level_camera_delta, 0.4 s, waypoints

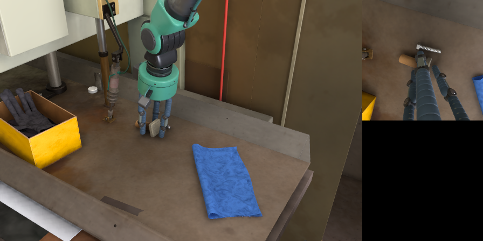R -79 588 885, -12 98 17, 91 4 42, 46. Camera 610, 0 54 84, 100 0 0

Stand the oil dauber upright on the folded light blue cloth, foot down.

R500500500500500500470
